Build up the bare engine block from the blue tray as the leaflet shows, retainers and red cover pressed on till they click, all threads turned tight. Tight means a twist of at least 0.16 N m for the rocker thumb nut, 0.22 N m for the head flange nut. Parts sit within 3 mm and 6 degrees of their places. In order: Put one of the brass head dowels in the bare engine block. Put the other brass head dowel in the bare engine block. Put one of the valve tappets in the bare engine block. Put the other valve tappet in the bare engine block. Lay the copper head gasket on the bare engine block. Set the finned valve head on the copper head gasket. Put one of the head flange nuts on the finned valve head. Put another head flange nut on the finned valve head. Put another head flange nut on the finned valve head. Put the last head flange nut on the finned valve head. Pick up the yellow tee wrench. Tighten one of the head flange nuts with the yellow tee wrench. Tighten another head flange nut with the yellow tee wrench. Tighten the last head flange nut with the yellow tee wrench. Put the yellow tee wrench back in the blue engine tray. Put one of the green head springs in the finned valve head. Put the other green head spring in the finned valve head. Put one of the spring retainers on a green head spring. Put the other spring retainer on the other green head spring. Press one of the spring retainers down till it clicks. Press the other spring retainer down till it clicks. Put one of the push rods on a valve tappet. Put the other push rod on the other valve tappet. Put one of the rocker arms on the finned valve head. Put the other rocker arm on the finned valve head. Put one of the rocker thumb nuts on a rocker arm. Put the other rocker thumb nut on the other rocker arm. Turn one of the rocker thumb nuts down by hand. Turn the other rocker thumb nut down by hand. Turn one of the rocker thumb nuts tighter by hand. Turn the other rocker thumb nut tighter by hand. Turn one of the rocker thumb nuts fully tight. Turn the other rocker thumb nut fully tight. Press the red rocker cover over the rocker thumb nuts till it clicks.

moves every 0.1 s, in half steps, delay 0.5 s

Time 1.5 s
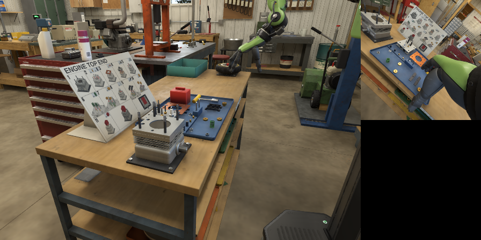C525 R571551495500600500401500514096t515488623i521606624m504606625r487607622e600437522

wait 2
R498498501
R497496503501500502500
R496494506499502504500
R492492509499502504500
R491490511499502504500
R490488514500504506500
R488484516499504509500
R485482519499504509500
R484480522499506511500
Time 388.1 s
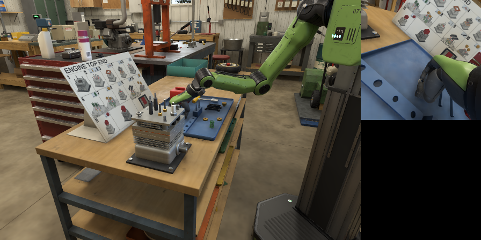C525 R496604479494600501402494516004t518532606i518559608m506543569r490541560e591569503

hold
hold
hold
R497474497500502500500
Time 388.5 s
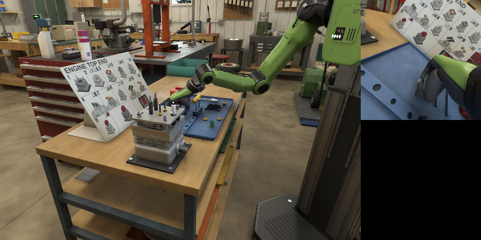C525 R496598479494600501402494519004t518532606i518559608m506543569r490541560e589568504

R492444496500504500500
R489416491500506500500
R491406484499506498500
R488402468497502497500
R485408452496496495500
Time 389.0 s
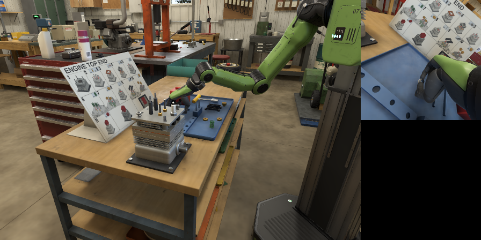C525 R496597479495600501402494519004t518532606i518559608m506543569r490541560e589568504

R478430431496486495500
R473450414494478496500
R472460406494474496500
R475462401495472497500
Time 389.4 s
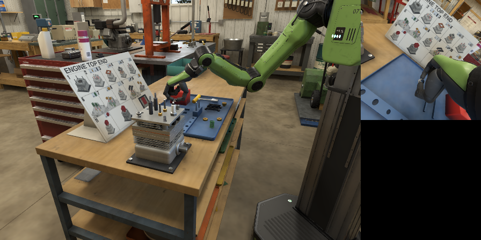C525 R494576475495600500403495523004t518532606i518559608m506543569r490541560e579563499

R479462402497470499500
R484460402497470499500
R487456401498470501500
R492452402497470503500
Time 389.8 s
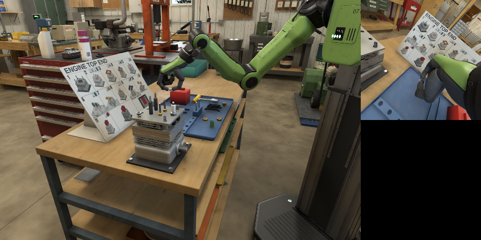C525 R489565461499600497401499512004t518532606i518559608m506543569r490541560e571558488

R499448404499470503500
R503448405499470503500
R506446406499470504500
R508444407500470506500
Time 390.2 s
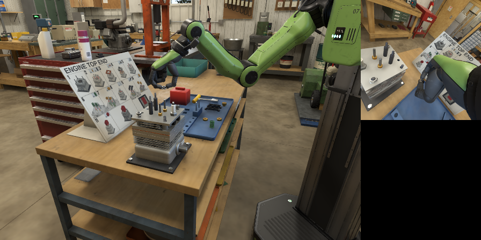C525 R485557441501600495401501490004t518532606i518559608m506543569r490541560e565551472

R513448410502470506500
R517462415502472506500
R515496428502476506500
R513536441502480506500
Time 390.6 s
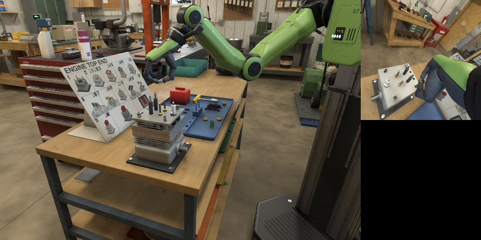C525 R485546420501600495405499468004t518532606i518559608m506543569r490541560e561541459

R511574461501486504500
R508592479499492503500
R506584492499496503500
R506560498
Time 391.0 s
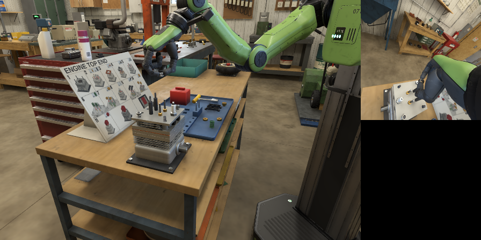C525 R487537400497600496416495447004t518532606i518559608m506543569r490541560e561531445

R504532499
R502512499500500500500
R500500500
hold
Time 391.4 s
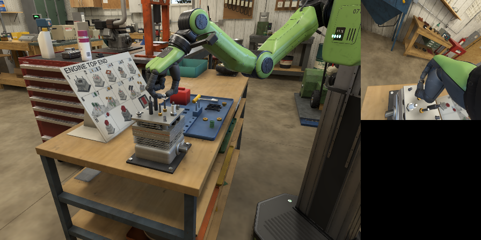C525 R489554395495600496420494440004t518532606i518559608m506543569r490541560e567538445

hold
hold
R500510500
R498520501503498501500
R499522503
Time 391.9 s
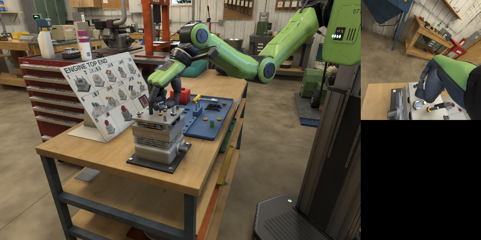C525 R489558395495600496420494440004t518532606i518559608m506543569r490541560e568541445

R501516502500500500500
R502510499
hold
hold
hold
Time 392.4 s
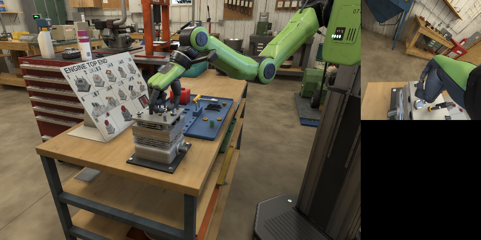C525 R489561395494600497421494439004t518532606i518559608m506543569r490541560e568541445

hold
R502502499
R502506499
R502510499
R499510498
hold
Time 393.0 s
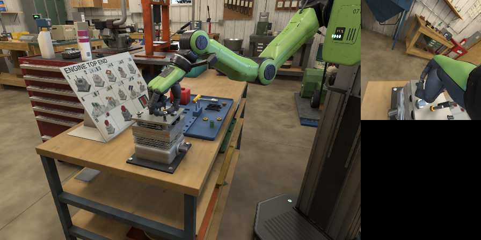C525 R489563395495600497421494440004t518532606i518559608m506543569r490541560e569542446

R502502499
hold
hold
Rt499501500
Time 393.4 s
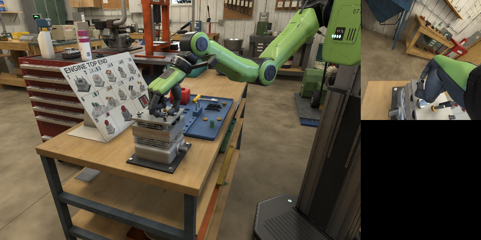C525 R489564395495600497421494440004t518532606i518559608m506543569r490541560e569543446

hold
hold
hold
hold
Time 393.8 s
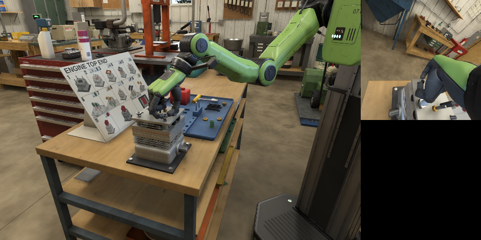C525 R490564395495600497421494440003t518533606i518559608m506543569r490541560e570543446

hold
hold
hold
R500504500
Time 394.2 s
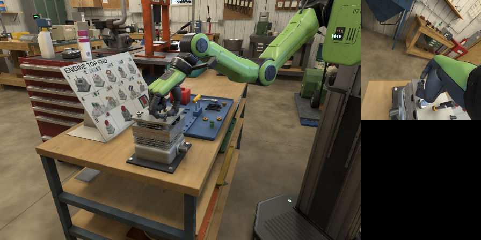C525 R490564395495600497421494440003t517533606i518559608m506543569r490541560e570543446

R500506500
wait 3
Ri501498499
Ri500499500
Rt500498500i500502500
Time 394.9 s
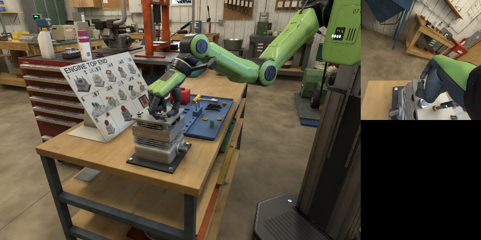C525 R489565395495600497421494440003t517533606i518559608m506543569r490541560e570543446

R500500500t500496501i499503500
Rt500495501i499504500
Rt500496500i499506500m500500502r500499502
R500500500r500499504
Ri500503499m500500504r500499504
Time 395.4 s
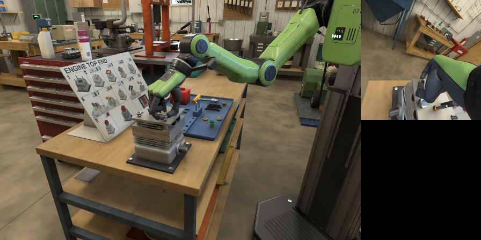C525 R489565395495600497421494440003t517533606i518559608m506543569r490541560e570543446

Rm500500504r500500503
Rr500500502
R500488500
R500468500r500500501
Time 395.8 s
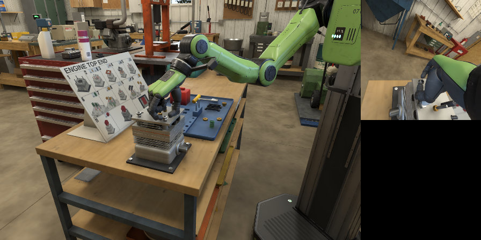C525 R489565395495600497421494440010t517528607i518564608m506543569r490541560e570543446

R500464500
R502480499
R502496499
hold
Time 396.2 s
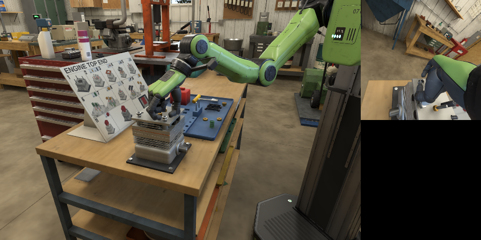C525 R489565395495600497421494440013t517527606i517567608m506543574r490540565e570543446

hold
hold
R496472499t499491501i499508500
R492442496t497484506i498515506
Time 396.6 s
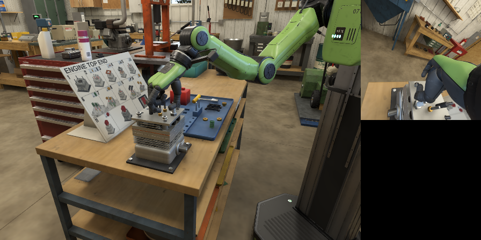C525 R490560395495600497421494440013t517527606i517567608m506543574r490540566e569541445

R491412497
R492398501502502499500
R491390505501504497500
R493390511501506497500
R491392518501508497500t501500500
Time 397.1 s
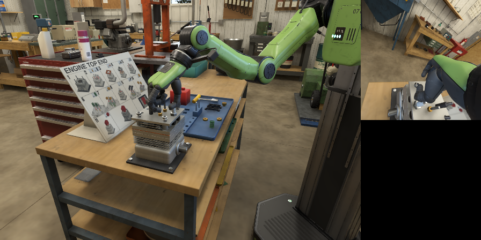C525 R489556395494600497421494440020t516522607i517572608m506543574r490540566e567538444

R488402527503510497500
R477436539504512494500
R469478548504514492500
R464530545502516493500
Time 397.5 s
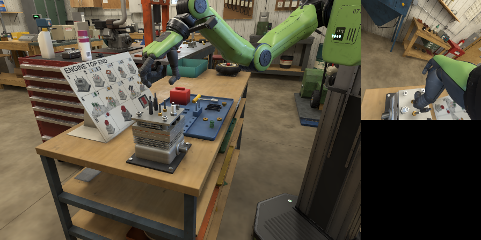C525 R487537395495600497420495441036t514511612i515582614m506543574r490540566e562528443

R467570540502512493500
R478596528503508495500
R488602516
R499588509500502500500
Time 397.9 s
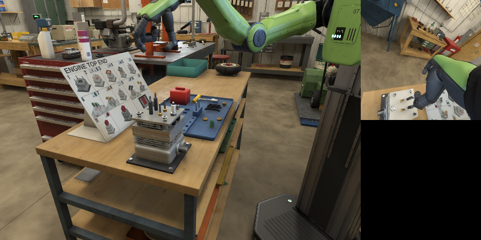C525 R484518400498600500416498446036t515512612i515582614m506543574r490540566e555513444

R502564506
R501534504
hold
hold
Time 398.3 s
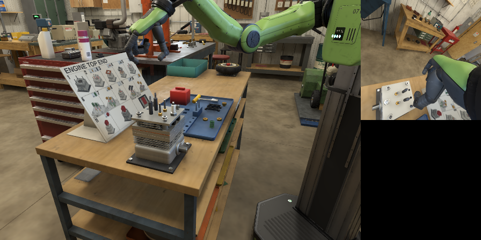C525 R478530409503600502411503454036t515512612i515582614m506543574r490540566e554517449

hold
B500500497
B500500490
B500500478
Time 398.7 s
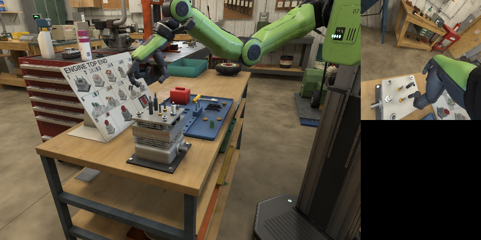C525 R478544410503600501411503455036t515512612i515582614m506543574r490540566e556526451

B500500467
R501500504 B500500456
B500500447
R501500502 B500500439
B500500433
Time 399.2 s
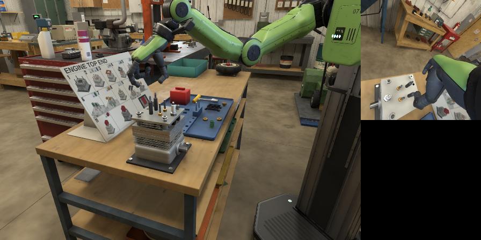C525 R478544412503600502410503456036t515512612i515582614m506543574r490540566e556526452

B500500427
B500500422
R501498502500500500500 B500500420
B500500419
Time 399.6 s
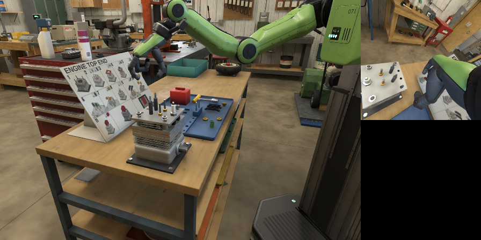C525 R474544435503600501405503468036t515512612i515582614m506543574r490540566e557527465

B500500420
B500500423
B500500428
B500500433
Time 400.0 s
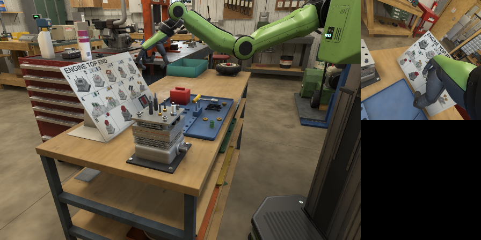C525 R474544475503600501401504488036t515512612i515582614m506543574r490540566e562527486

B500500440
R499500498 B500500449
B500500459
B500500469
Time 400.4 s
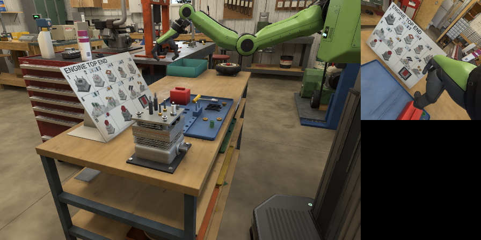C525 R487544523504600500401504515036t515512612i515582614m506543574r490540566e576527513

B500500480
R499500498
R497500497
hold
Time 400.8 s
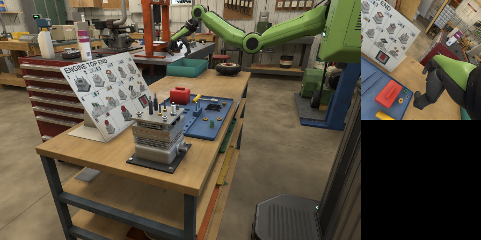C525 R501544551503600499405503531036t515512612i515582614m506543574r490540566e586527526

hold
hold
hold
R496524499500500500500
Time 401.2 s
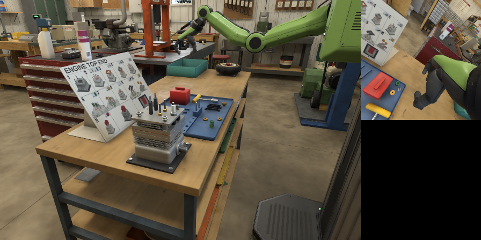C525 R506544559503600499407503536036t515512612i515582614m506543574r490540566e589527528

R492550501
R490578501
R490592501
R495602497500498500500
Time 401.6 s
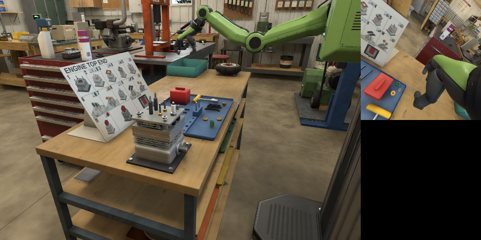C525 R506544558503600499407504536036t515512612i515582614m506543574r490540566e589526528

R499600496
R502600493
R504596492
R506578494
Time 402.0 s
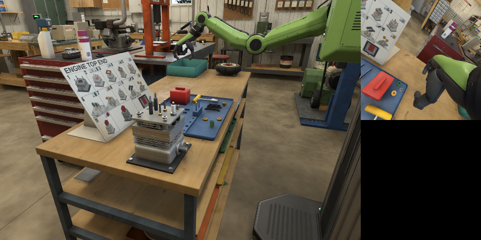C525 R504556558504600498407504535036t515512612i515582614m506543574r490540566e590531527

R507556496
R503530497
hold
hold
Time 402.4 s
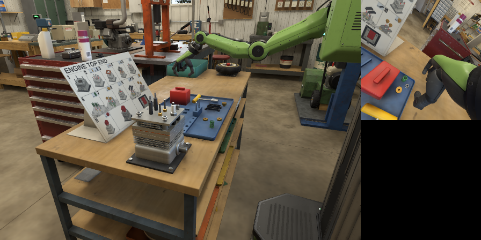C525 R504575557504600498406504535036t515512612i515582614m506543574r490540566e593536526

hold
hold
Ri505493504
hold
